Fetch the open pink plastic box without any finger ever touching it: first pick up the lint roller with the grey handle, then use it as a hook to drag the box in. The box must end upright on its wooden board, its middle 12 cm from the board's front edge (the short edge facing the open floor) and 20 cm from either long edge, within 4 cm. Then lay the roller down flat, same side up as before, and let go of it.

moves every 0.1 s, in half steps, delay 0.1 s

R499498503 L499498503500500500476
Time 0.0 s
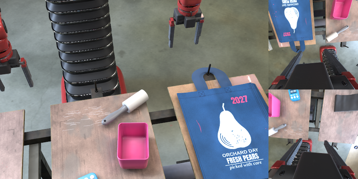C552 R399705413500600500402500482080e381640459 L537701456500600500402500482080e527639504

L493504499500504500500
L481514493502508499500
L462534481504518498500e473526471
L439556469505530497500
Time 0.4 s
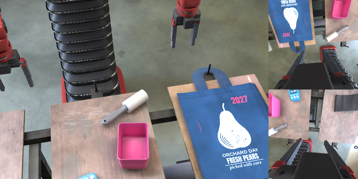C552 R399706413500600500402500482080e381640459 L536703455500600501401500484056e527639504

Re503500496 L420574458508540498500e441552442
Re503496496 L407586454508548498500e429554434
L400590453510550497500
L398590454509552496500
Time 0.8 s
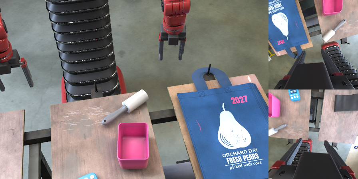C552 R399706413500600500402500482080e381640459 L524714449501600505400500505056e519646496

L398590458509552496500
L398590462509552496500
L396590463507552497500
L395592470506552495500
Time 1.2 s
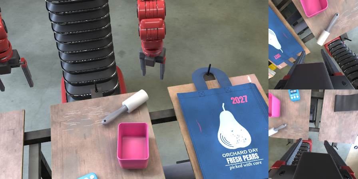C552 R399706413500600500402500482080e381640459 L508729442504599511405501533056e506652485

L396594472506552495500
L397598479508552494500
L403600478506550495500
L408604484506548495500
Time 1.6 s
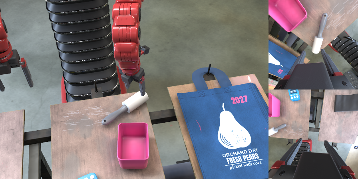C552 R399706413500600500402500482080e381640459 L492744437510599513418500558056e491659476

L424594490506540495500e410572465
L444574494505530496500
L465546497501520497500
hold
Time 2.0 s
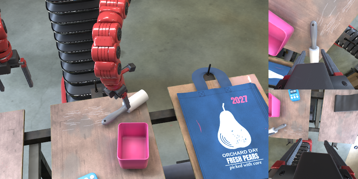C552 R399706413500600500402500482080e381640459 L481759435515598515432499573056e477670470

hold
hold
L501498502
hold
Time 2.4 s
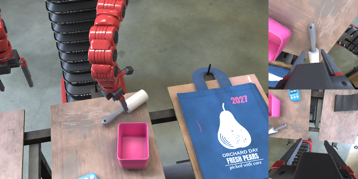C552 R399706413500600500402500482080e381640459 L479761435516598514435499576056e475672470

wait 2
L499494503
hold
L500494504
hold
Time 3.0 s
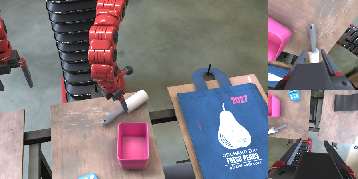C552 R399706413500600500402500482080e381640459 L479761435516598514435500576056e475672470

L500496504
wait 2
L500508504
L500520504
L501540506501502497500
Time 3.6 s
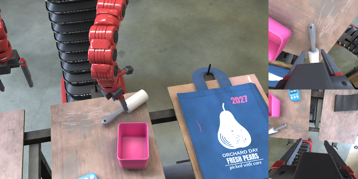C552 R399706413500600500402500482080e381640459 L479761435516598514434499576056e475673470

L503554505
L503560505
L501560506
L503548505
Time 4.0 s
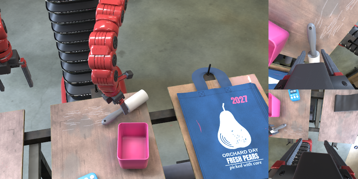C552 R399706413500600500402500482080e381640459 L479768435517597515435499576056e473679470

L502534504
L502520504
hold
hold
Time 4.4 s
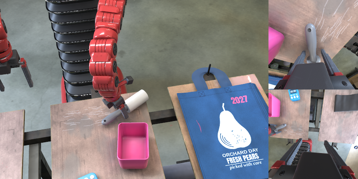C552 R399706413500600500402500482080e381640459 L479775435517597515435499576056e472686470

L502498504500502500460
L500498504500502500460
L500496504500500500460
L498496505498500501460
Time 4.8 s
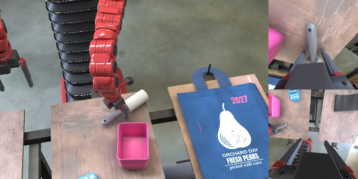C552 R399706413500600500402500482080e381640459 L480776435517597515436500576054e472686470

L500496504498500501461
hold
L502496504500500500500
hold
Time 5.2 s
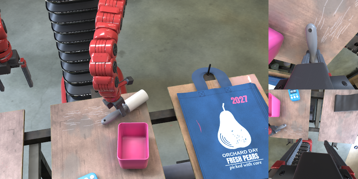C552 R399706413500600500402500482080e381640459 L480776435517598514436500577023e472686470

hold
hold
L500496504
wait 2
L499486503
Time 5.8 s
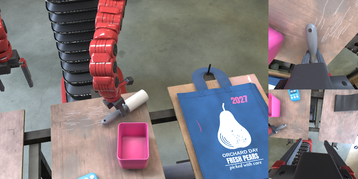C552 R399706413500600500402500482080e381640459 L480776435517598514436500576023e472686470

L500472500498500501500
L498446487494502505500
L498422472488504508500
L494404445482506513500
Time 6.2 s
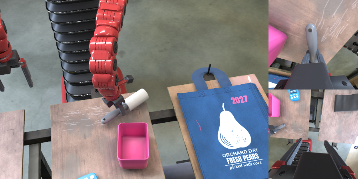C552 R399706413500600500402500482080e381640459 L480771434516598513436501577023e473683470

L489394421476510518500
L485390403468512522500
L482392393461514525500
L485394394459514526500
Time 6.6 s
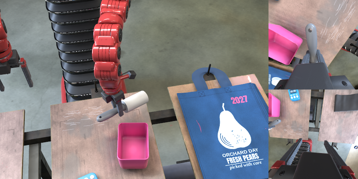C552 R398706413500600500402500482080e381640459 L478755421507600499440505580023e477674470

L486396396457516527500
L487404400457516525500
L486412405457516525500
L485426412457514525500
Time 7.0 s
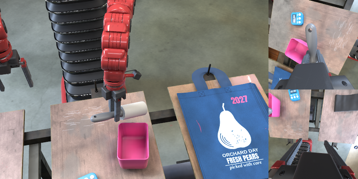C552 R399706413500600500402500482080e381640459 L475740405492597477445515582023e483670471

L486438420458512524500
L489454439465510519500
L495470458474508515500
L496482478
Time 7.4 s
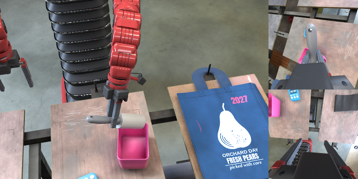C552 R399706413500600500402500482080e381640459 L474731392479588459448526581023e488671471

hold
hold
L499498503
hold
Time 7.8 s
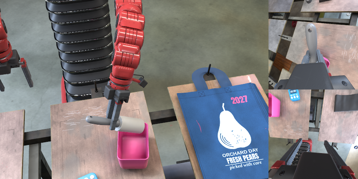C552 R399706413500600500402500482080e381640459 L473730390475586455448528581023e489673472

hold
L500506504498500501500
L501518506
L503538510495502504500
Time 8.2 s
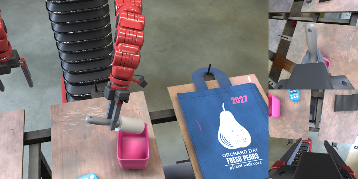C552 R399706413500600500402500482080e381640459 L473730390475585454448528581023e489673472

L502554513493504508500
L497564517492506511500
L490566525494508512500
L471554536502510513500
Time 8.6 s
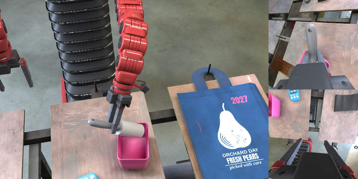C552 R399706413500600500402500482080e381640459 L473739392471583453449528581023e491682474

L454534547506512513500
L435520560513516514500
L426512568519518513500
L420506578523520511500
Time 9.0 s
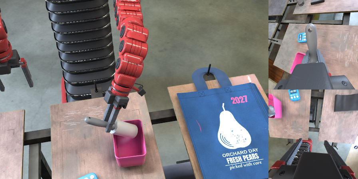C552 R399706413500600500402500482080e381640459 L466745399462582457452522585023e490691478

L419502585524522508500
L418500593526524508500
L417498595525526506500
L417498595526528503500e470486503
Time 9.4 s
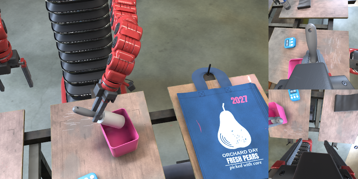C552 R399706413500600500402500482080e381640459 L454746411454584472461509592023e485694480

L418500593524528500500e471474505
L421496589521528497500e481454502
L427494584520526495500e489442501
L441494571515522495500e493450499
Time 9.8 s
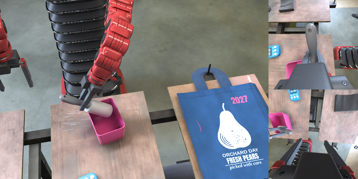C552 R399706413500600500402500482080e381640459 L441746425451587489474498597023e479692482

L460496555511516495500e495466498
L478496533
L489498519504506498500
hold
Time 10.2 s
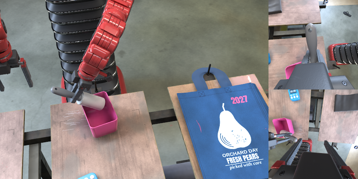C552 R398706413500600500402500482080e381640459 L434746432453588498482493598023e478686482

hold
L500496504
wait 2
L502498504
hold
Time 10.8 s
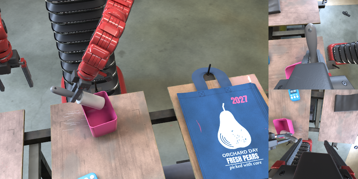C552 R399706413500600500402500482080e381640459 L434746433453588499483492598023e477686482

L500498504
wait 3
L497486504499502498500
L493472503498504496500
L484444503495506494500
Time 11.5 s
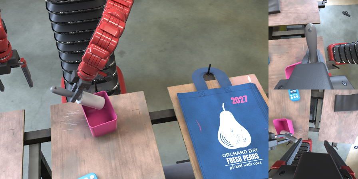C552 R399706413500600500402500482080e381640459 L434746433453588499483492598023e477686482

L474422501493510490500
L467416500489516487500
L463424502488522484500
L463450502486530480500
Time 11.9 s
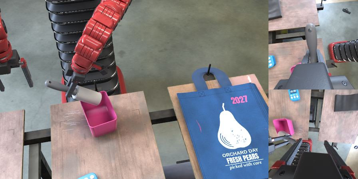C552 R399706413500600500402500482080e381640459 L431736432457590498488496599023e474679482

L463476502486534476500
L463498502485538474500
L465512501484538472500
L467526500483540473500
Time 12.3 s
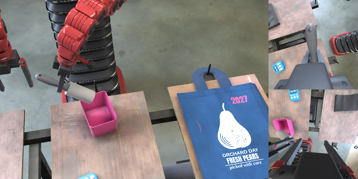C552 R399706413500600500402500482080e381640459 L425731432467594498505504600023e468670479

L469534499483540473500
L472544498484540472500
L476550496484540472500
L480558496486540471500
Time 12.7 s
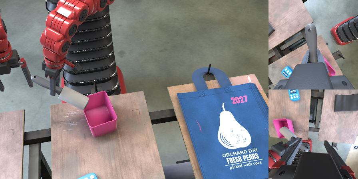C552 R399706413500600500402500482080e381640459 L419736432480598496528510596023e458665478

L484562494484540470500
L488572497485540469500
L493576495485540469500
L505586493487540468500
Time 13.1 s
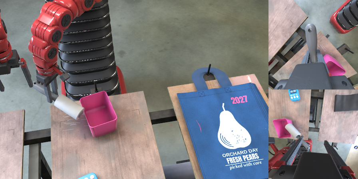C552 R399706413500600500402500482080e381640459 L416746431494599492549510587023e447664477

L516596492490540469500
L523600491491536471500
L526596494492530475500
L521586499496520482500
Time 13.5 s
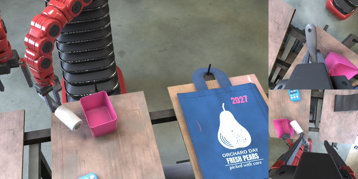C552 R398706413500600500402500482080e381640459 L418761429508599487567505574023e437671476

L515570499497512488500
L512552501
L508536503
L509522505
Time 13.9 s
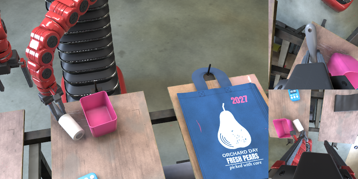C552 R398706413500600500402500482080e381640459 L420773428514598484574500567023e433681477

L504506503499500498500
hold
L502500504
hold
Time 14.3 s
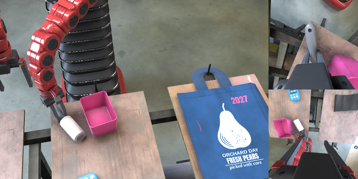C552 R398706413500600500402500482080e381640459 L421776428515597484574500567023e433684477

hold
L502496504
hold
hold
hold
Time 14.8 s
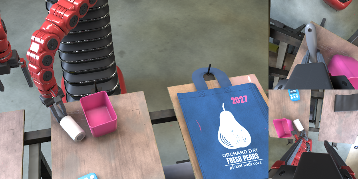C552 R398706413500600500402500482080e381640459 L421776428515597484574500567023e433683477

L502498504500500500533
hold
hold
hold
hold
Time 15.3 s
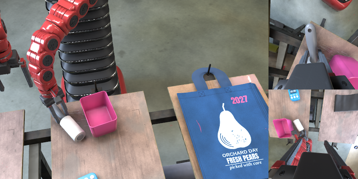C552 R398706413500600500402500482080e381640459 L421776428515598484574499567042e433684477

L501496502
L501492502
L501484502
L499468503
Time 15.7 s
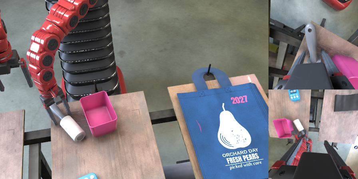C552 R398706413500600500402500482080e381640459 L421775428515598484574499567056e433684477

L499442503
L500418504
L503400505500500500500
L503398505
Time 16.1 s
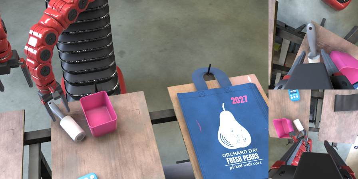C552 R398706413500600500402500482080e381640459 L420767428515597483574500567056e433677477

L501414506e513462505
Re505498496 L500438504502500499500e516492506
Le514512502
hold
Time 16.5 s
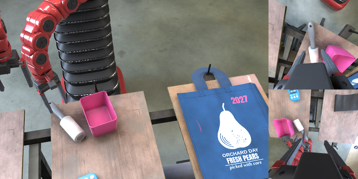C552 R398706413500600500402500482080e381640459 L420754428516597483574500567056e435667478

hold
R500498504
hold
hold
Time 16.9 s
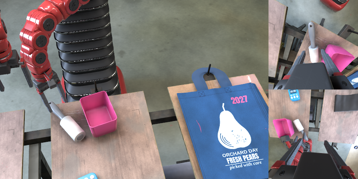C552 R398706413500600500402500482080e381639459 L420753428515597484574499567056e436668478

hold
L504496503
hold
hold
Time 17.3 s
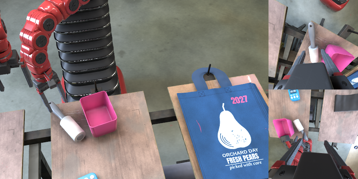C552 R398706413500600500402500482080e381640459 L420753428516597484574499567056e436668478

hold
hold
hold
hold
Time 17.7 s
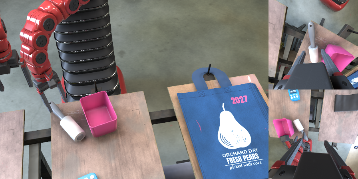C552 R398706413500600500402500482080e381640459 L420753428516597484574499567056e436668478

done
